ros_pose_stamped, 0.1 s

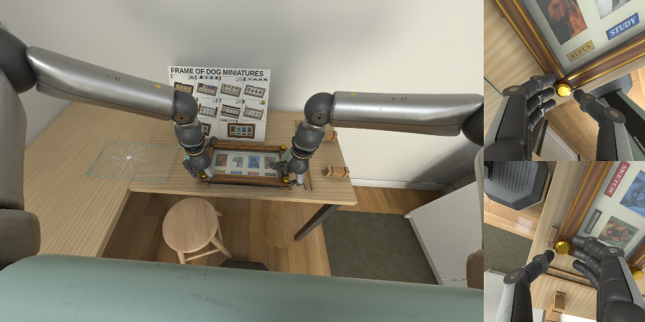R 485 -146 59, 2 2 -100, 88 47 3, 31, tips 0 -26 145, 23 21 147, 0 23 147, -23 20 146. L 474 177 59, 2 2 -100, -57 -82 -3, 30, tips 0 24 144, 23 -23 147, 0 -24 146, -23 -21 146. Base. Head 4 54. Camera 128 5 646, 58 4 -82, 7 -100 0
right_pose: {position: {x: 0.4847, y: -0.1456, z: 0.0588}, orientation: {x: 0.516, y: 0.857, z: 0.016, w: 0.002}}
right_gripper: {position: 0.0305}
right_thumb: {thumb_x: 0.0000, thumb_y: -0.0256, thumb_z: 0.1454}
right_index: {index_x: 0.0230, index_y: 0.0209, index_z: 0.1466}
right_middle: {middle_x: 0.0000, middle_y: 0.0226, middle_z: 0.1471}
right_ring: {ring_x: -0.0230, ring_y: 0.0202, ring_z: 0.1462}
left_pose: {position: {x: 0.4738, y: 0.1770, z: 0.0585}, orientation: {x: -0.955, y: 0.298, z: -0.005, w: 0.013}}
left_gripper: {position: 0.0299}
left_thumb: {thumb_x: 0.0000, thumb_y: 0.0238, thumb_z: 0.1443}
left_index: {index_x: 0.0230, index_y: -0.0230, index_z: 0.1466}
left_middle: {middle_x: 0.0000, middle_y: -0.0238, middle_z: 0.1464}
left_ring: {ring_x: -0.0230, ring_y: -0.0205, ring_z: 0.1460}
base: {forward: 0.0000, left: 0.0000, turn_left: 0.000}
head: {pan: 0.070, tilt: 0.951}

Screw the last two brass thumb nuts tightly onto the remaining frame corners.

right_pose: {position: {x: 0.4873, y: -0.1424, z: 0.0582}, orientation: {x: 0.297, y: 0.955, z: 0.020, w: 0.000}}
right_gripper: {position: 0.0322}
right_thumb: {thumb_x: 0.0000, thumb_y: -0.0255, thumb_z: 0.1444}
right_index: {index_x: 0.0230, index_y: 0.0234, index_z: 0.1467}
right_middle: {middle_x: 0.0000, middle_y: 0.0239, middle_z: 0.1470}
right_ring: {ring_x: -0.0230, ring_y: 0.0229, ring_z: 0.1465}
left_pose: {position: {x: 0.4779, y: 0.1751, z: 0.0588}, orientation: {x: -0.998, y: 0.066, z: 0.001, w: 0.013}}
left_gripper: {position: 0.0331}
left_thumb: {thumb_x: 0.0000, thumb_y: 0.0263, thumb_z: 0.1453}
left_index: {index_x: 0.0230, index_y: -0.0240, index_z: 0.1466}
left_middle: {middle_x: 0.0000, middle_y: -0.0251, middle_z: 0.1462}
left_ring: {ring_x: -0.0230, ring_y: -0.0231, ring_z: 0.1461}
base: {forward: -0.0001, left: 0.0000, turn_left: 0.000}
head: {pan: 0.068, tilt: 0.950}
